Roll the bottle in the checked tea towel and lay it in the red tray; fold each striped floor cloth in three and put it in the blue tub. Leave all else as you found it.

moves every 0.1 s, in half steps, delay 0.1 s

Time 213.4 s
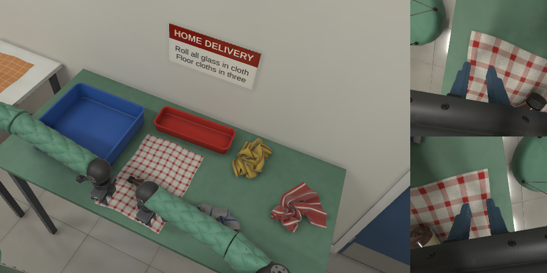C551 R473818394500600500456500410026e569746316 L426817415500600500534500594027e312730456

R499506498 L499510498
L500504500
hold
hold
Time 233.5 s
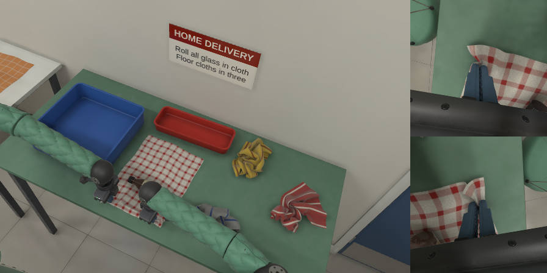C551 R474822398499600500456500410002e569748316 L428822417500600500534500594002e313732456

hold
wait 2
R499500498499500498504
hold
R500500500500500500500
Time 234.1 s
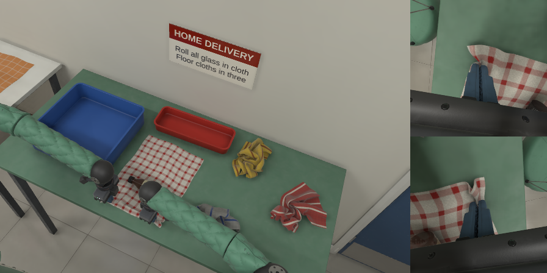C551 R474822398500600500456500410002e568748316 L428822417500600500534500594002e313732456

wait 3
R499500498
hold
hold
R499496498 L499496498
R501490497 L499490498
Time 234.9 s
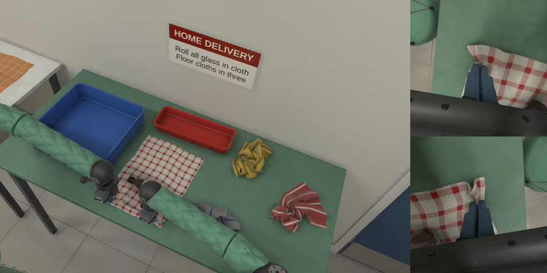C551 R474822398500600500456500410002e568748316 L428822417500600500534500594002e313732456

R502480499 L500480500
R503470501e502482506 L503468501
R503464503498500501500 L503462503498500501500
R504460505 L504460505497500503500
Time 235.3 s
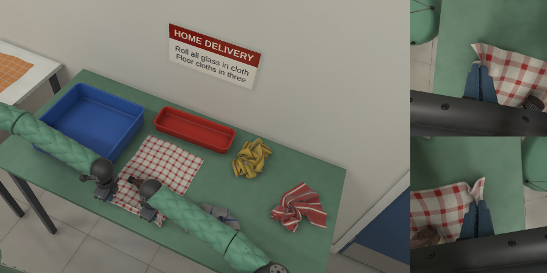C551 R475819398500600500456500410002e569746316 L428819418500600500534500594002e313731456

R506460509496500501500 L504458511495500504500
R507462512494500502500 L508458516494500502500
R507464519493500503500 L508460520494500502500e505480502
R509464522494500502500 L509464522494500502500e510480503
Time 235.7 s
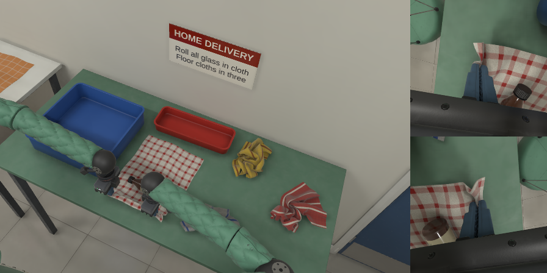C551 R476811400498600498456497410002e569742317 L430810420498600497534503594002e313727456

R509470522493500503500 L511468522494500502500
R511474522493500503500 L511470523493500503500
R511474523491500504500 L512470525491500504500
R512476525489500504500 L514474529490500506500
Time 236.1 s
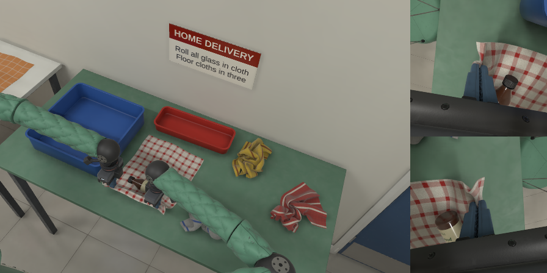C551 R478805406496600492457491410002e569739320 L432803426496600492534509594002e313722457

R514480529489500504500 L514478531490500506500
R514484529489500504500 L515484533489500504500
R514490529489500504500 L515490533489500504500
R514494529489500504500e486500529 L516496535490500506500
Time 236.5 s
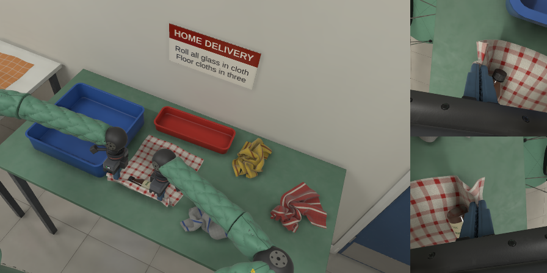C551 R481801412492598484457482411002e567738325 L435799433493598484533518593002e316721457

R514498529489500504500e483502533 L516498535488500507500
R514500529487500505500e480506536 L516500535487500505500
R513502527488500507500e479512534 L514504531487500505500
R511504528488500507500e479512534 L512506530488500507500
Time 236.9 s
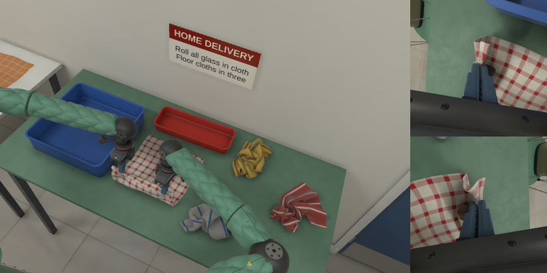C551 R485801419488596475458472414002e564737330 L439799441488596475533528590002e321723458

R510508526487500505500 L514512529486500508500
R511514523485500506500 L513518527485500506500e542522503
R511518522485500506500 L512524525485500506500e544524502
R509520518485500506500 L509524522488500507500e546528501
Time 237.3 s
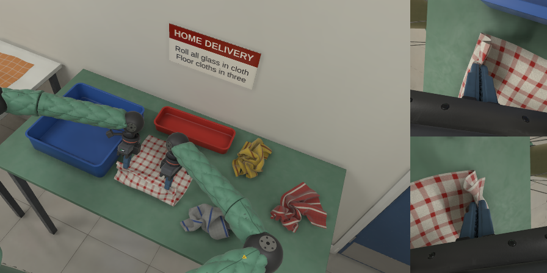C551 R487803425483592465460461417002e561739336 L442802447483592465531539587002e327726458

R505520513487500505500 L507524517490500506500e541526501
R504518511491500504500 L505520513491498504500
R503512507494500502500 L503516507493500503500
R501506504496500501500 L503510501
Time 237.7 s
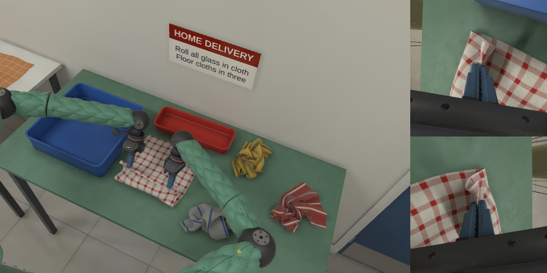C551 R489808429480588456461452421002e557742340 L444808452480588456529548583002e332729459

hold
hold
hold
hold
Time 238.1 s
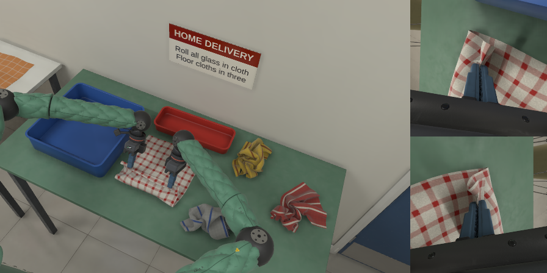C551 R489809429479587455462450422002e557743341 L444810452479587455529550582002e334731458

R500500500497500503500 L501500502496498501500
R501504502493500505500 L501504504493500503500
R502508506489500504500 L502508506490500506500
R505508507487500505500 L503508507488500507500
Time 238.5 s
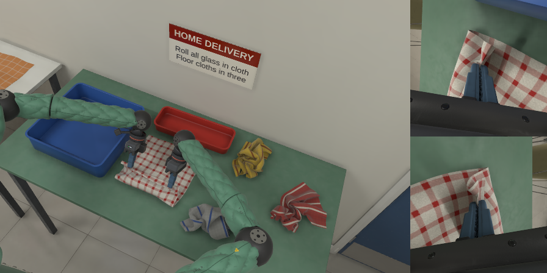C551 R489810430477585453463448423002e556744342 L445810453478585453528552581002e335732458

R503510507487500505500 L503508507487500505500
R503508507487498505500 L502508506487500505500
R502506506489498504500e474506532 L502508506489500504500
R501504504493500503500e479496528 L501504504493500505500
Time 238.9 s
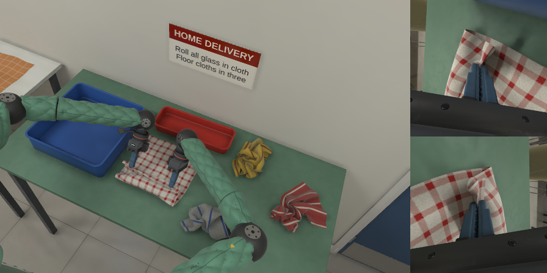C551 R490812432474579445465439429002e552747346 L445813455475579445525561575002e339735458

R500500500496500501500e483498522 L500500500497500503500
Re487504516
L499498498
hold
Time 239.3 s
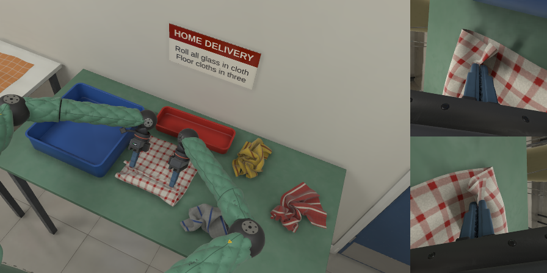C551 R491813432473577442466436431002e551745348 L446814455473577442524564573002e341737458

hold
hold
R499498498500500500514 L499496498500500500506
R499496498500500500505
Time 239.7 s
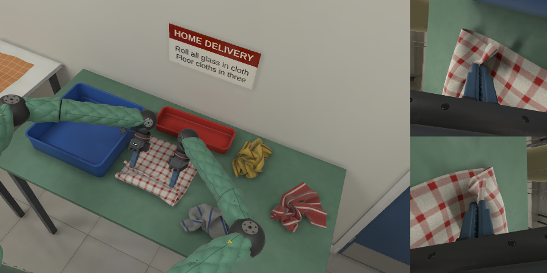C551 R491813432473577442466436431002e551745348 L446814456473577442524564573002e341737458

R500494500500500500508 L499496498500500500511
R501494502 L500494500
R501492504500500500507 L501492504500500500507
R501490504 L504490505
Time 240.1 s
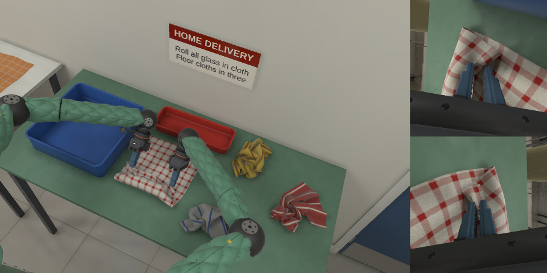C551 R491813433473577442466436431017e551745348 L446813456473577442524564573024e341737458

R505486507 L505486507
R507484512500500500503e484486524 L507482512
R509480518500500500505e481478529 L507480519500500500505
R509474522e478476532 L508476520
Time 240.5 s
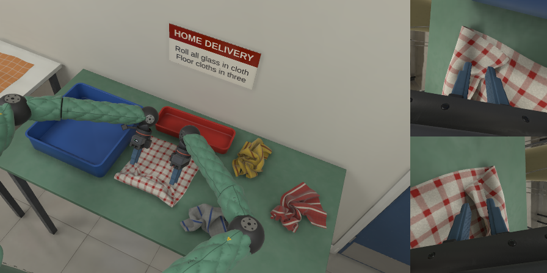C551 R492810436473577442466436431028e550743350 L447811459473577442524564573029e343736458

R508476520e478480530 L508476520
R507476519e479486528 L508478516
R506486510 L506486510
hold
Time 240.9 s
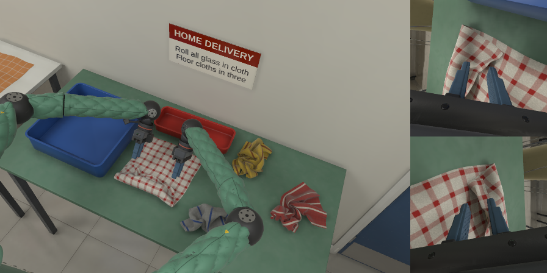C551 R494806440473577442466436431028e549737353 L449806463473577442524564573029e345734458

hold
hold
R499490498502498499500 L497488497502500499500
R499480498505494496503 L497476497504500499500e511488500
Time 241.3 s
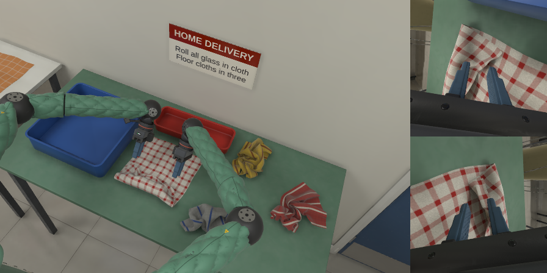C551 R494806441473577442467436431028e548736354 L449806463473577442524564573029e346733458

R501466497507488491500e490460517 L495456498507500497500
R501454497512484487504e488436524 L491440499509500496500
R500442500516480485500e491436516 L486430497510500494500
R499444498517476483500e492452512 L484428498512500493503
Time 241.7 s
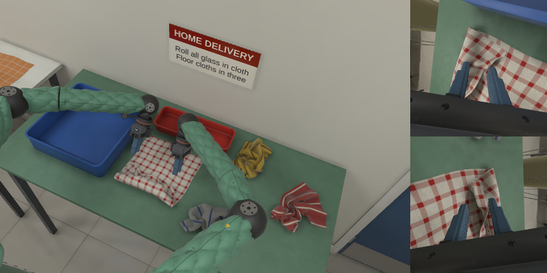C551 R495798441484582445469443424032e549727355 L448796463475580446525559576029e342727459

R501456497516474481500e489460515 L481436497513500495500
R500472500516474481500 L480448497511500496500
R497484499517476483500 L479460495509500496500
R495488498519476482503 L474466495509500496500
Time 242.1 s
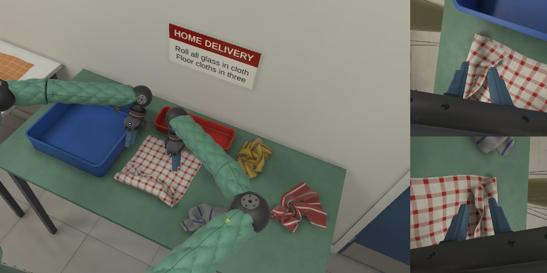C551 R495791441506589455478457412032e549716355 L444784463478586454528551581032e334719459

R494488496519476482500 L472468494511500496500
R491486493516474481500 L467470494510500494503
R488488492516474481500 L467470492509500494500
R486488492517476483500 L465474492509500496500
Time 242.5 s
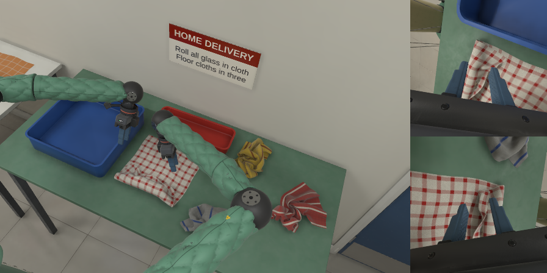C551 R493789440525592469490471405035e549710354 L437778462482590460530544585035e325715458

R487490490517476483500 L465476492511500496500
R487492490519474482503e490478508 L465478492511500496500e465488494
R486490491519474482500 L465478492509500496500e467488494
R483490490516474481500 L464478491509500496504
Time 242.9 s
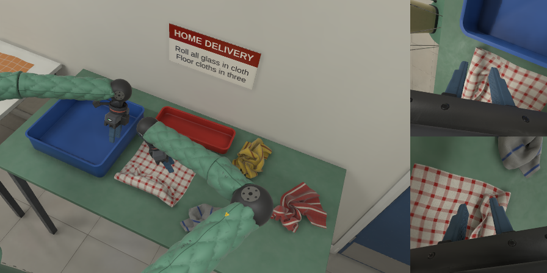C551 R490787439542590488505484401038e549704354 L430774461485593467531536588035e315712457

R483492490517476483500 L467482492509500496500
R483494490517476483500 L469484493509500496505
R486494491517476483500 L471486492509500496500
R486492491519476482500 L473486491511500496500
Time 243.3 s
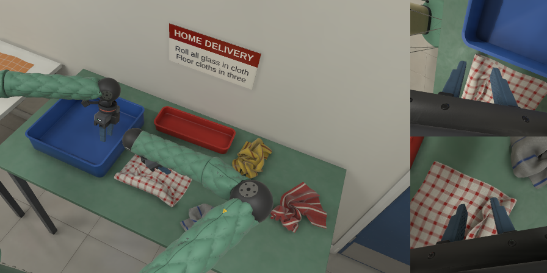C551 R486786437554584507522494403038e548699355 L422771460488596474532529590040e305710455

R484492491519474482503 L476486492509500496500
R484496491516474481500 L477486492507500497500
R484500491516476481500 L477488492507500497500
R483502490519476482500 L477488492507500497503
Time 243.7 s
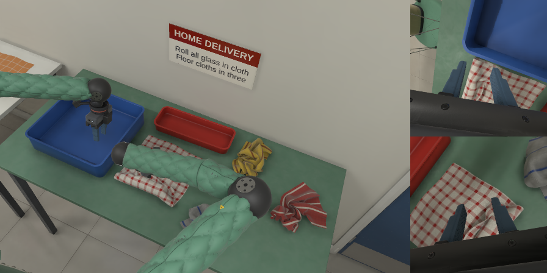C551 R483785436562573528539502408041e546696356 L417769459491598480533522592040e298709452

R480504488517474483500e484492515 L478488494507500497500
R480506488517474483500 L479488491507500497500
R480508488519476482500 L479490491507500497500
R480510488519476482503 L482490492507500497500e487496494
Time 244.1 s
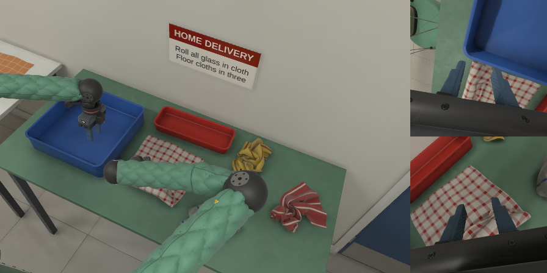C551 R479787434564560549556507418041e543693358 L412767458493599486533516593043e291708450

R480514488516474481500 L484490491507500497500
R483514490516476481500 L484492491507500497500
R484516491517476483500 L484492493507500497500
R484516493517476483500 L485492495507500497503
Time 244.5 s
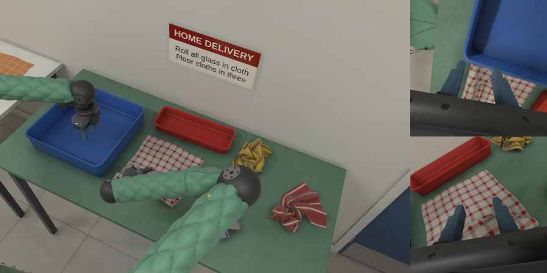C551 R474790433560544567572507431044e539693362 L408766457496600491533510594043e286707448

R486516492517476483500 L487492494507500497500
R489516494517476483500e491528514 L489494494507500497500
R492518497517478483500e510550503 L491494495507500497500
R497522499514480486500e520564492 L492496497506500498500
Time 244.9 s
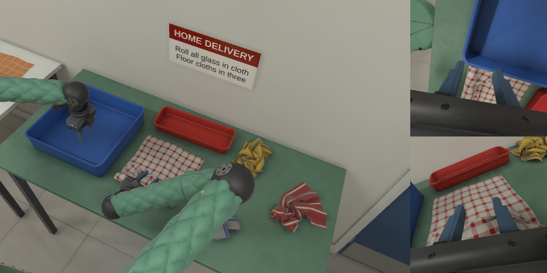C551 R471794432551527581584505445044e536696366 L405765457498600497534504594046e281707446

R499526503511484489500e522566489 L493496494
R501530502508488493500e521568487 L493496494502500499500
R501530502506492493500e525574482 L494498496
R501526502506492493500e523568482 L497498497502500499500e498504501
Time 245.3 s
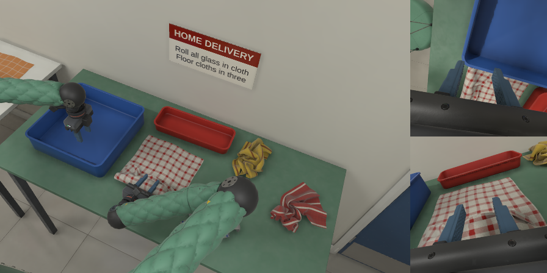C551 R471800433544518588589502455044e541709364 L403765456499600499534501594046e278707445

R501520502505494496500e519554482 L499498496e503500503
R503506501504496499500e514532486 L500494496502500499500
Re504522494
L499496498
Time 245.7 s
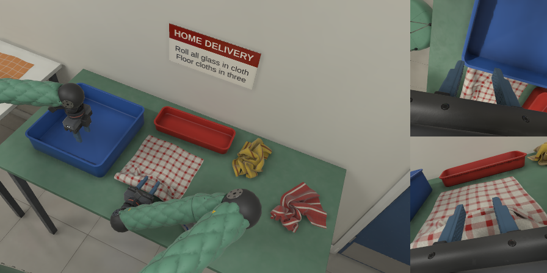C551 R471805434542514590591500458044e545720360 L403765456500600500534500594046e277707444

hold
hold
hold
R501498497
L502496495
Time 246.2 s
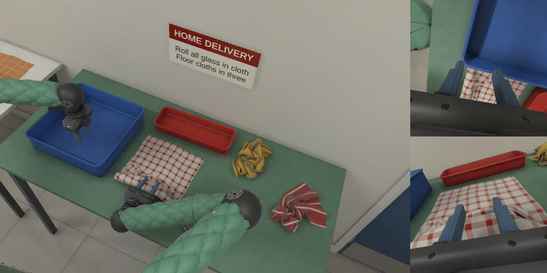C551 R471804434541514590591501458044e545720359 L403765456500600500534500594046e277707444

R503498497 L504496494
hold
hold
hold
R499500498e504520494
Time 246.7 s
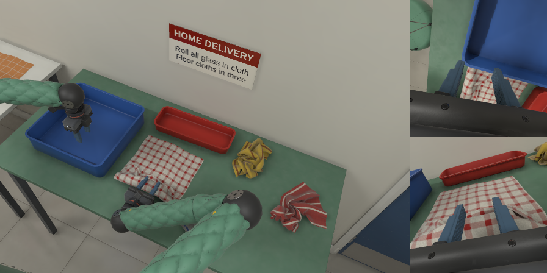C551 R472805434541514590591501458044e545720359 L403765456500600500534500594046e278707444

Re510530487
R501502497e508530488
R501504497e508530488
R499504498e508530488
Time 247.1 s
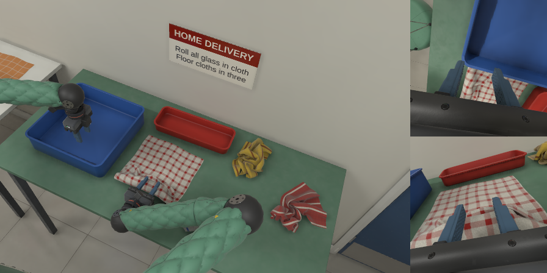C551 R471805434542514590591500458044e547724357 L403765456500600500534500594046e278707444

R499506498499500498500e508532488
Re508532486
R500502496e508530486
Re503518492
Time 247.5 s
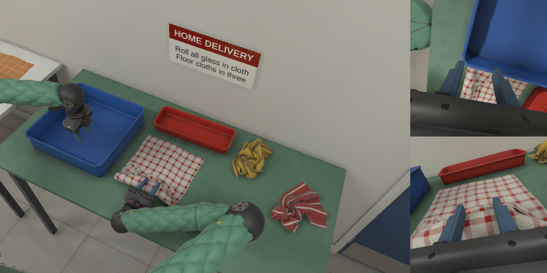C551 R471807434542514590591499458044e549730354 L403765456500600500534500594046e278707444

hold
hold
hold
R499500498e502516495
